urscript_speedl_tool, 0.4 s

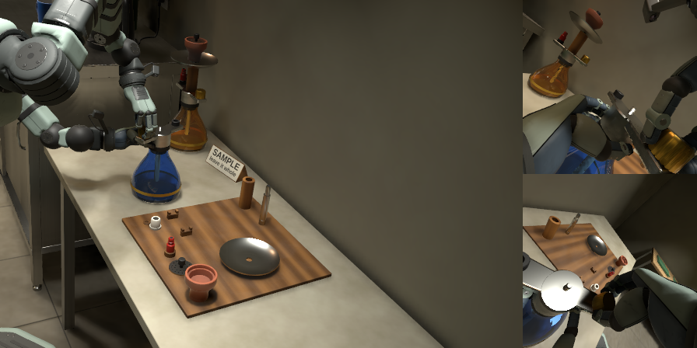R -200 632 1342, 1 100 0, 59 -1 -81, 23, tips 12 18 104, 21 54 105, 5 53 105, -8 36 47. L -171 678 1397, 92 -1 -40, -40 1 -92, 50, tips 13 -7 104, 18 -69 106, 4 -69 105, -10 -67 103. Base. Camera 834, 7 46 88, 99 -15 0

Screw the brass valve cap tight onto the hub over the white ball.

speedl(in_tool([-0.005, -0.003, 0.003, 0.01, -0.01, 2.02]), a=5) # right
rq_move(229) # right
set_thumb([0.000, 0.000, 0.000]) # right
set_index([0.000, 0.000, 0.000]) # right
set_middle([0.000, 0.000, 0.000]) # right
set_ring([0.000, 0.000, 0.000]) # right
speedl(in_tool([0.000, 0.000, 0.000, 0.00, 0.00, 0.00]), a=5) # left
rq_move(144) # left
set_thumb([0.000, 0.000, 0.000]) # left
set_index([0.000, 0.000, 0.000]) # left
set_middle([0.000, 0.000, 0.000]) # left
set_ring([0.000, 0.000, 0.000]) # left
set_base([0.000, 0.000, 0.000])
